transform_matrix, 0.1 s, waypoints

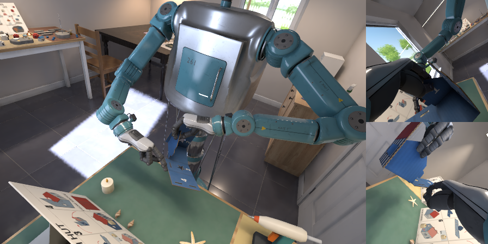R 444 62 180, 7 39 -92, -8 92 38, 0, tips 33 78 94, 29 109 121, 5 40 64. L 330 85 264, 20 -44 -87, -44 75 -48, 0, tips 16 -40 123, 24 -53 125, 7 -50 125. Base. Camera 749 344 687, -69 -41 -59, -59 79 14
right matrix: -0.994 -0.078 0.072 0.444 -0.044 0.920 0.389 0.062 -0.097 0.383 -0.919 0.180; gripper: 0.000; thumb: 0.033 0.078 0.094; index: 0.029 0.109 0.121; middle: 0.005 0.040 0.064
left matrix: -0.874 -0.444 0.199 0.330 -0.484 0.754 -0.444 0.085 0.047 -0.485 -0.873 0.264; gripper: 0.000; thumb: 0.016 -0.040 0.123; index: 0.024 -0.053 0.125; middle: 0.007 -0.050 0.125
base: 0.000 0.000 0.000

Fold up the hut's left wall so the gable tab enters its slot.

right matrix: -0.986 -0.116 0.118 0.432 -0.053 0.898 0.437 0.061 -0.157 0.425 -0.892 0.200; thumb: 0.033 0.078 0.095; index: 0.029 0.110 0.121
left matrix: -0.871 -0.448 0.200 0.330 -0.488 0.750 -0.446 0.085 0.050 -0.486 -0.873 0.264; thumb: 0.018 -0.063 0.113; index: 0.021 -0.041 0.120; middle: 0.004 -0.036 0.116
